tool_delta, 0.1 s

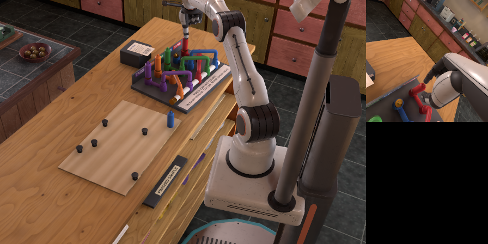R 61 1082 1907, 0 100 1, 9 -1 100, 14, tips 14 41 175, 24 89 178, 10 64 90, -14 61 80, -32 59 72. Base. Camera 1234, 3 65 76, 100 -5 0

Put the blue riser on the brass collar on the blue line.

R501459476500500502508t506495501i499507500m500497511r500497509l502496506 B500500500
